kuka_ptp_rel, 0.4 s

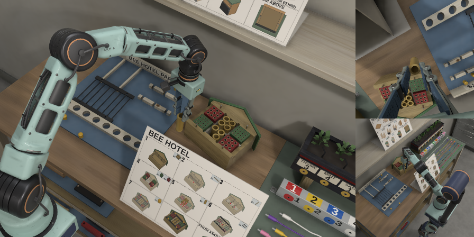R joints -10 45 -41 78 30 68 -20, 587 -141 210, -1 1 -100, 23 97 0, 26. Torso joints 448. Base. Camera -168 -488 1201, 57 27 -78, 53 -84 9

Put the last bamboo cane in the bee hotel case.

PTP_REL {A1 13.96, A2 13.50, A3 3.21, A4 -27.48, A5 1.87, A6 11.11, A7 1.10}
GRIP(16.4)
